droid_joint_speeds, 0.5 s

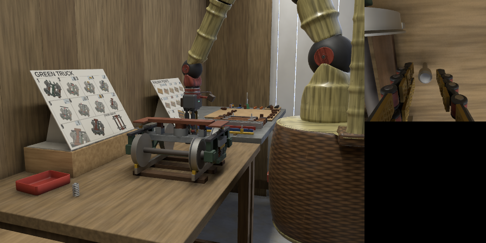R joints 20 21 34 95 0 31 -20, 531 -187 76, -1 0 -100, 0 -100 0, 36. Torso joints 255. Base. Camera 62 1103 364, 37 -92 -16, -93 -37 -1

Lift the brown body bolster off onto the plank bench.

[-0.01, 0.00, 0.00, 0.00, 0.00, 0.00, 0.01, 0.73, 0.000, 0.000, 0.000, 0.000]
